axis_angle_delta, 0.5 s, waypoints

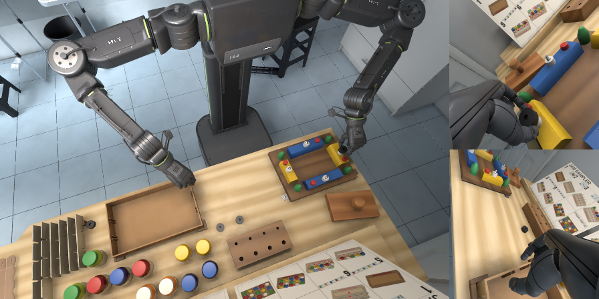R 399 -334 74, 0 0 -100, 78 63 0, 19, tips 13 17 104, 13 62 106, 5 36 62, -8 34 56, -18 33 50. L 469 254 42, 0 0 -100, -99 13 -1, 16, tips 13 -20 104, 13 -59 106, 6 -38 53, -9 -36 47, -18 -35 43. Base. Camera 695 -289 845, -42 14 -90, 33 94 -1

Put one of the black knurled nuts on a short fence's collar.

right position: 0.0 0.0 0.0; rotation: -0.59 -0.40 -0.70 0.1; gripper: 1.9; thumb: 0.0 0.0 0.0; index: 0.0 0.0 0.0; middle: 0.0 0.0 0.0; ring: 0.0 -0.1 -0.1; little: 0.0 0.0 0.0
left position: 0.2 1.1 -0.3; gripper: 1.7; thumb: 0.0 0.1 0.0; index: 0.0 -0.1 -0.1; middle: 0.0 0.0 0.0; ring: 0.0 0.0 0.0; little: 0.0 0.0 0.0
base: 0.0 0.1 0.0
